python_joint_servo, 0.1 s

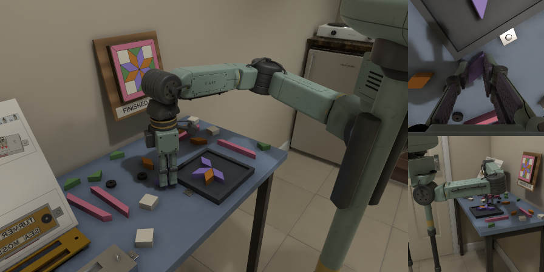R joints -17 94 -82 107 -84 96 -155, 387 454 34, 0 0 -100, -99 -16 0, 24. Torso joints 548. Base. Camera -221 480 486, 86 -18 -48, -19 -98 2
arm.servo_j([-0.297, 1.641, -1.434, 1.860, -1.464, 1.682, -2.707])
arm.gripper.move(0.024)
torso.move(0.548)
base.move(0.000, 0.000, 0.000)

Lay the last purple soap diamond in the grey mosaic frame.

arm.servo_j([-0.289, 1.671, -1.403, 1.858, -1.425, 1.703, -2.630])
arm.gripper.move(0.018)
